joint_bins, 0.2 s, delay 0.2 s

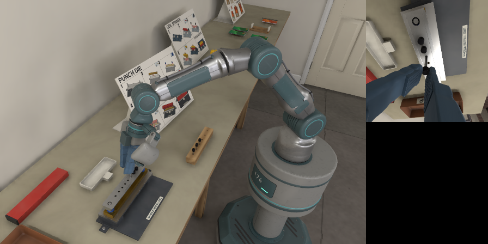R joints 8 38 72 11 54 -21, 749 -63 127, 30 11 -95, -15 99 7, 10. Torso joints 36. Base. Camera 940 584 820, -41 -69 -60, -88 47 6

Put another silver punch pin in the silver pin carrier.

128 129 129 128 126 127 1 128 128 128 128
